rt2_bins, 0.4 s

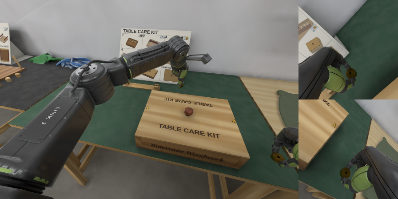R 365 -301 61, -1 -1 -100, 100 0 -1, 12, tips 15 28 124, 15 65 125, 7 45 62, -10 43 56, -22 42 51. L 665 -11 81, 0 0 -100, -98 21 0, 11, tips 15 -29 124, 15 -65 125, 7 -45 63, -10 -43 56, -22 -42 51. Base. Camera 105 17 414, 76 18 -63, 22 -97 0

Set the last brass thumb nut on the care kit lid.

0 131 131 153 128 128 128 255 128 128 128 128 128 128 128 128 128 128 128 128 128 128 128 109 140 152 128 128 128 255 128 128 128 128 128 128 128 128 128 128 128 128 128 128 128 128 128 128
